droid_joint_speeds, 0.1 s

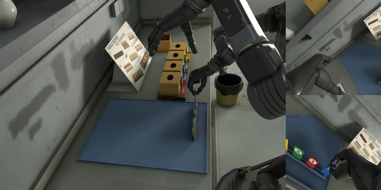R joints 59 30 -84 128 19 -97 85, 384 -47 103, 11 0 -99, 99 5 11, 0, tips 15 40 124, 23 55 125, 7 54 125, -10 42 57, -22 41 52. L joints 109 58 -62 104 84 -104 43, 433 293 472, 0 0 -100, -100 0 0, 96, tips 15 12 123, 21 -106 124, 4 -106 125, -13 -107 122, -28 -104 102. Torso joints 354. Base. Camera 332 990 793, 24 -80 -56, -97 -23 -9

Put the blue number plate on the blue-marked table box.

[0.18, 0.60, -0.02, 0.15, 0.17, 0.38, -0.13, 1.00, 0.000, 0.000, 0.000, 0.000, 0.000, 0.000, 0.000, 0.000, 0.000, 0.000, 0.000, 0.000, 0.000, 0.000, 0.000, -0.02, 0.01, 0.00, 0.02, 0.00, 0.01, 0.01, 0.00, 0.000, 0.000, 0.000, 0.000, 0.000, 0.000, 0.000, 0.000, 0.000, 0.000, 0.000, 0.000, 0.000, 0.000, 0.000, 0.007, 0.000, 0.000, 0.00]
